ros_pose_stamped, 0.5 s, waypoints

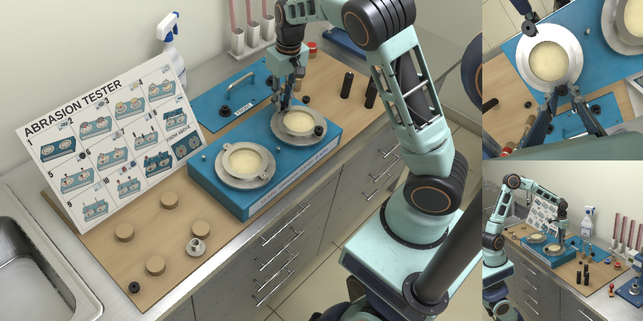R 500 -78 138, -1 1 -100, 20 98 1, 24. Base. Camera -91 670 1002, 46 -46 -76, -70 -72 1
pose: {position: {x: 0.5000, y: -0.0781, z: 0.1379}, orientation: {x: -0.099, y: -0.995, z: -0.003, w: 0.003}}
gripper: {position: 0.0235}
base: {forward: 0.0000, left: 0.0000, turn_left: 0.000}

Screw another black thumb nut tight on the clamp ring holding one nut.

pose: {position: {x: 0.4996, y: -0.0783, z: 0.1376}, orientation: {x: 0.382, y: -0.924, z: -0.001, w: 0.005}}
gripper: {position: 0.0340}
base: {forward: 0.0000, left: -0.0002, turn_left: 0.000}
